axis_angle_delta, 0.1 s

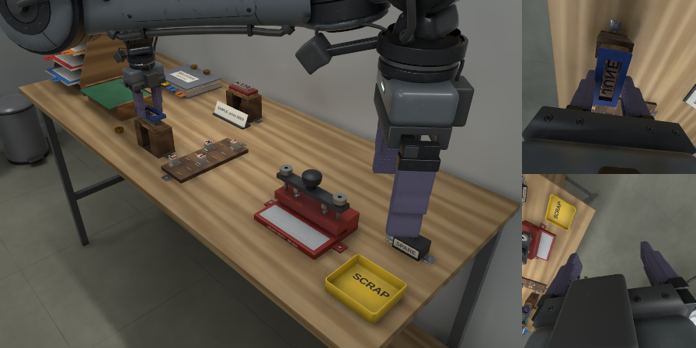R 536 -373 364, 0 0 -100, 0 -100 0, 94. L 32 319 118, 0 1 -100, 67 75 0, 41. Base. Camera 442 -745 618, -9 84 -54, 100 10 -2

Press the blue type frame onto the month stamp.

right position: 0.0 0.0 0.0
left position: 0.0 0.1 -0.7; rotation: -0.86 -0.32 0.41 0.2; gripper: 3.1
base: 0.0 0.0 0.0
